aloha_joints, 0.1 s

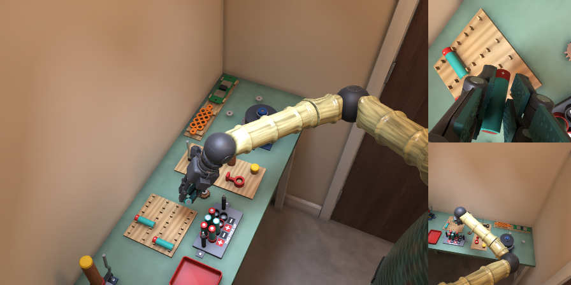R joints 64 39 108 110 59 76 117, 753 -32 122, 33 27 -90, -69 -59 -43, 20. Torso joints 729. Base. Camera 274 501 1195, 37 -53 -76, -82 -57 0
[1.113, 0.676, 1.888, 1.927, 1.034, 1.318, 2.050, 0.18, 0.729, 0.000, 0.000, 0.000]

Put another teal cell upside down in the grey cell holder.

[1.065, 0.713, 1.960, 1.946, 1.128, 1.310, 2.178, 0.10, 0.730, 0.000, 0.000, 0.000]
